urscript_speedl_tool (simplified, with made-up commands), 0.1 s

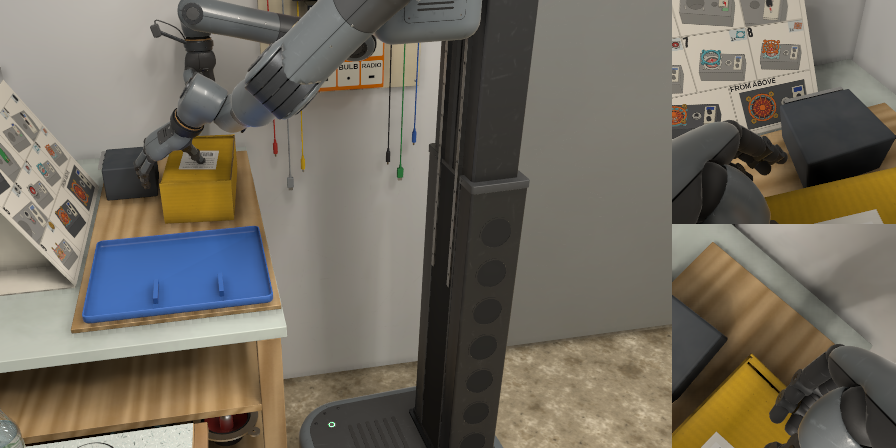R -313 526 1513, 14 71 -69, -15 70 69, 16, tips 17 31 123, 25 63 125, 6 63 125, -14 63 121. L -349 591 1376, 5 85 52, 96 -18 20, 96, tips 12 11 122, 29 -105 124, 6 -107 125, -18 -107 121. Base. Camera 1490, 0 47 88, 100 1 0

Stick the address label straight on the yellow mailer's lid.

right: speedl(in_tool([0.000, 0.000, 0.000, 0.00, 0.00, 0.00]), a=5)
right: rq_move(212)
right: set_thumb([0.000, 0.000, 0.000])
right: set_index([0.000, 0.000, 0.000])
right: set_middle([0.000, 0.000, 0.000])
right: set_ring([0.000, 0.000, 0.000])
left: speedl(in_tool([-0.017, -0.005, 0.012, 0.00, 0.00, 0.00]), a=5)
left: rq_move(0)
left: set_thumb([0.011, 0.004, 0.004])
left: set_index([0.000, 0.000, 0.000])
left: set_middle([0.000, 0.000, 0.000])
left: set_ring([0.000, 0.000, 0.000])
set_base([0.000, 0.000, 0.00])
